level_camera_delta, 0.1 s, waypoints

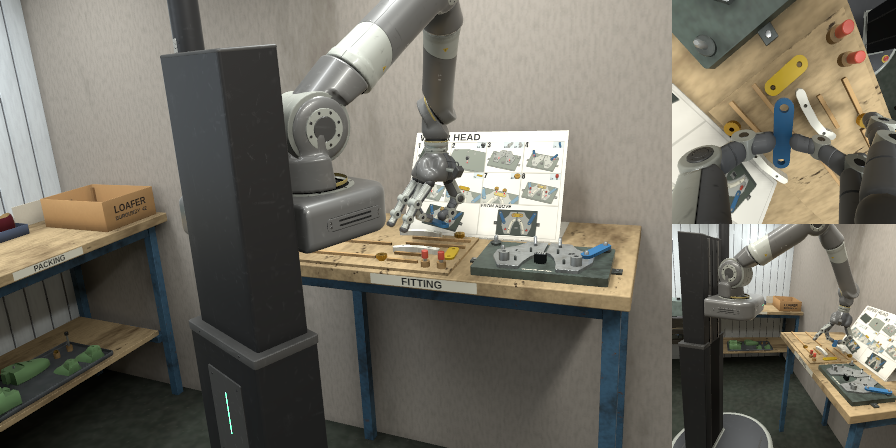R 216 442 1516, -6 100 -3, -91 -7 -41, 16, tips 0 -22 158, 30 107 170, 0 17 161, -30 110 169. Base. Camera 523, -2 27 96, 100 9 0

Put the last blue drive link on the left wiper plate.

R583499444501537497485t500511494i500494503m500484491r500493504 B500500501
